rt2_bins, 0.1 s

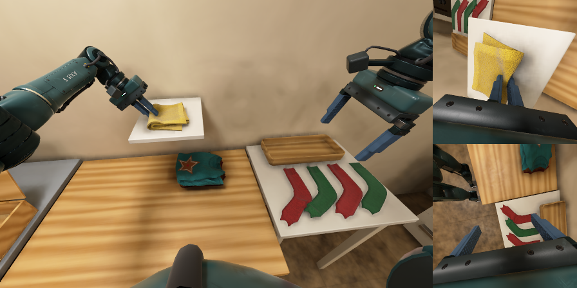R 362 -327 1217, 9 20 -97, 100 0 10, 108. L 655 139 1140, 3 -56 -83, 2 83 -56, 12. Base. Head -8 40. Camera 113 -12 1434, 76 -11 -64, -14 -99 0

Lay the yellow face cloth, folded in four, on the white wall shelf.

0 128 128 128 128 128 128 5 128 128 129 128 128 128 206 128 128 128 128 128
